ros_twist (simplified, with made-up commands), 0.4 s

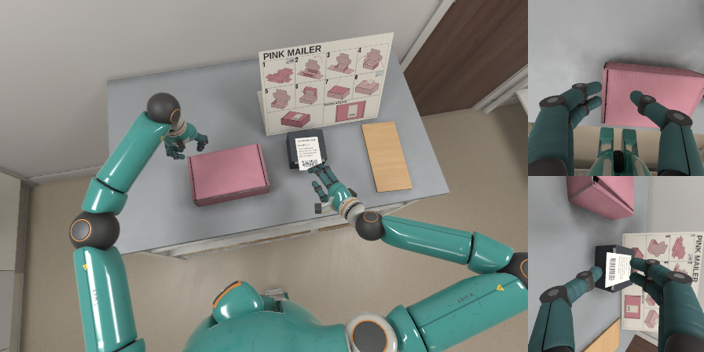R 444 -257 995, 77 30 -56, 57 5 82, 38, tips 0 -28 145, 12 27 146, -12 27 146. L 587 100 1024, -1 -2 -100, 7 -100 2, 38, tips 0 28 145, 12 -27 146, -12 -27 147. Base. Camera 203 -45 1852, 30 -7 -95, -18 -98 1

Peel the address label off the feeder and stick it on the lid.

right_twist: {linear: {x: -0.007, y: -0.017, z: -0.010}, angular: {x: -0.30, y: -0.18, z: 0.28}}
right_gripper: {position: 0.038}
right_thumb: {thumb_x: 0.000, thumb_y: 0.000, thumb_z: 0.000}
right_index: {index_x: 0.000, index_y: 0.000, index_z: 0.000}
right_middle: {middle_x: 0.000, middle_y: 0.000, middle_z: 0.000}
left_twist: {linear: {x: -0.003, y: -0.010, z: 0.004}, angular: {x: 0.05, y: 0.00, z: -0.10}}
left_gripper: {position: 0.038}
left_thumb: {thumb_x: 0.000, thumb_y: -0.003, thumb_z: 0.000}
left_index: {index_x: 0.000, index_y: 0.000, index_z: 0.000}
left_middle: {middle_x: 0.000, middle_y: 0.000, middle_z: 0.000}
cmd_vel: {linear: {x: 0.000, y: 0.000}, angular: {z: 0.000}}
